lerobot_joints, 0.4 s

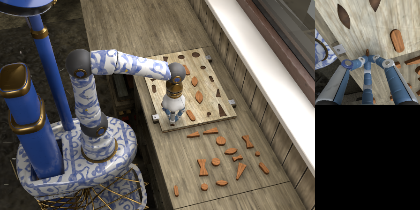R joints -24 -7 -32 116 -5 70 44, 370 -63 841, -1 -1 -100, 64 -77 0, 0, tips 0 -7 147, 8 5 148, -5 3 146. Torso joints 274. Base. Camera 91 -921 1943, 16 64 -75, 97 -25 0
{"j1.pos": -24.2, "j2.pos": -6.8, "j3.pos": -32.4, "j4.pos": 116.4, "j5.pos": -4.5, "j6.pos": 69.7, "j7.pos": 44.2, "grip.pos": 0, "thumb_x.pos": 0.0, "thumb_y.pos": -6.6, "thumb_z.pos": 147.4, "index_x.pos": 7.8, "index_y.pos": 4.6, "index_z.pos": 147.5, "middle_x.pos": -5.0, "middle_y.pos": 3.5, "middle_z.pos": 146.2, "t1.pos": 274.0, "forward.pos": 0.0, "left.pos": 0.0, "turn_left.pos": 0.0}

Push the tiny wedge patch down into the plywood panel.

{"j1.pos": -24.1, "j2.pos": -5.8, "j3.pos": -32.7, "j4.pos": 118.1, "j5.pos": -3.9, "j6.pos": 67.4, "j7.pos": 43.6, "grip.pos": 9, "thumb_x.pos": 0.0, "thumb_y.pos": 11.4, "thumb_z.pos": 137.4, "index_x.pos": -13.2, "index_y.pos": -7.4, "index_z.pos": 132.5, "middle_x.pos": 15.0, "middle_y.pos": -8.5, "middle_z.pos": 132.2, "t1.pos": 272.4, "forward.pos": 0.2, "left.pos": 0.0, "turn_left.pos": 0.0}
